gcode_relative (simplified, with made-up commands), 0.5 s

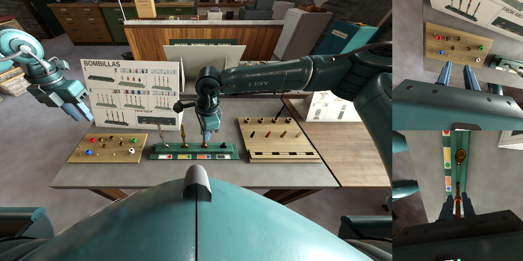R 405 -32 113, 0 0 -100, 97 25 0, 21. L 421 377 190, 0 1 -100, 0 -100 -1, 30. Base. Head 0 50. Camera 106 0 493, 64 0 -77, 0 -100 0

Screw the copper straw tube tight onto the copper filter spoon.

T1 G91 G1 X-0.5 Y0.3 Z-0.3 A0.0 B0.0 C55.1 S27.7
